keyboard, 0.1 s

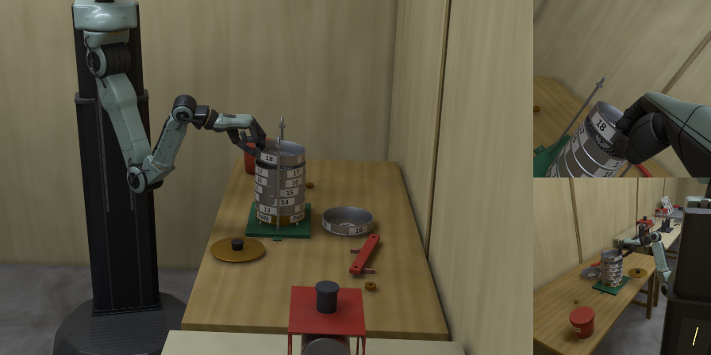R -36 727 2205, 47 88 6, 87 -48 8, 2, tips 19 44 148, 31 64 150, 8 66 149, -13 52 67. Base. Camera 985, 0 35 94, 100 0 0

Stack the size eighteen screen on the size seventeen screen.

> d2 f1 x2
